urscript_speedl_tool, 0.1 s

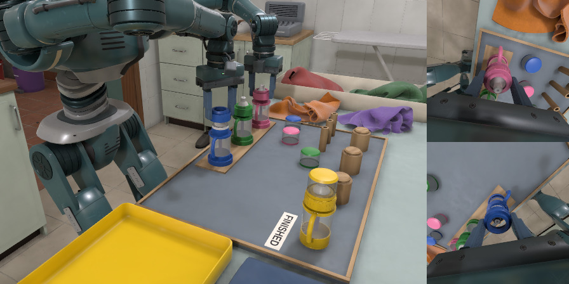R 15 335 871, -1 100 0, -89 -1 -46, 54. L 152 366 1116, 1 100 0, 89 0 -45, 54. Base. Camera 1291, 0 43 90, 100 0 0

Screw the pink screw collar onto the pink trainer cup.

speedl(in_tool([0.004, -0.004, 0.070, 0.00, 0.00, 0.00]), a=5) # right
rq_move(153) # right
speedl(in_tool([-0.001, 0.002, 0.012, -0.01, -0.01, 2.08]), a=5) # left
rq_move(152) # left
set_base([0.000, 0.000, 0.00])
